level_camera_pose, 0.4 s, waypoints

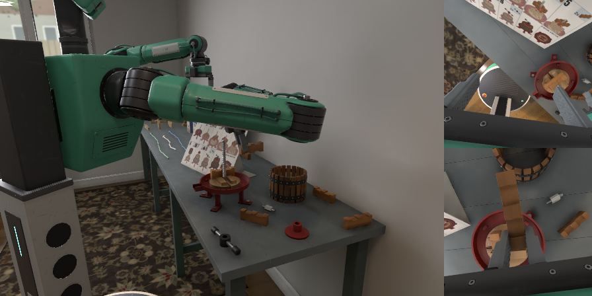R 72 286 1043, 24 97 11, 41 1 -91, 21. L -102 101 1272, 0 100 0, 84 0 -54, 110. Base. Camera 512, -1 27 96, 100 3 0
R518572511524597511541501409021 L474525568500600500584500446110 B500500500

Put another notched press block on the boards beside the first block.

R505571500524597510536500407000
